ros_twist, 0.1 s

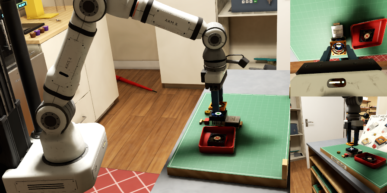R 600 -3 104, 0 0 -100, -26 -97 0, 49. Camera 549 -1164 685, -14 90 -42, 99 9 -12

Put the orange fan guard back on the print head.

twist: {linear: {x: 0.000, y: 0.000, z: -0.010}, angular: {x: 0.00, y: 0.00, z: 0.09}}
gripper: {position: 0.039}
